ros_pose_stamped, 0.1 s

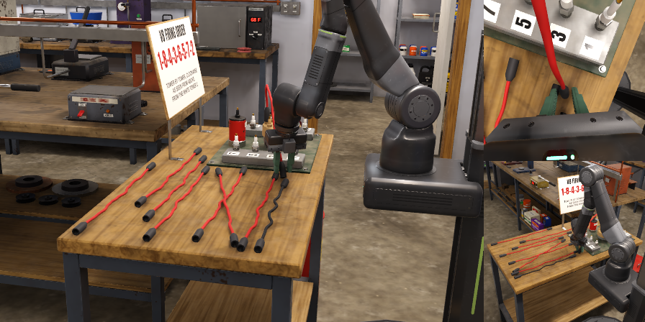R 404 17 32, 8 -25 -97, -91 -41 3, 28. Base. Camera 190 1677 576, 19 -94 -30, -98 -20 2
pose: {position: {x: 0.4043, y: 0.0167, z: 0.0320}, orientation: {x: 0.833, y: -0.537, z: 0.101, w: 0.084}}
gripper: {position: 0.0284}
base: {forward: 0.0000, left: 0.0000, turn_left: 0.000}

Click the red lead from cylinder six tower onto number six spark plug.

pose: {position: {x: 0.4042, y: 0.0166, z: 0.0321}, orientation: {x: 0.833, y: -0.537, z: 0.101, w: 0.083}}
gripper: {position: 0.0004}
base: {forward: -0.0002, left: 0.0001, turn_left: 0.000}
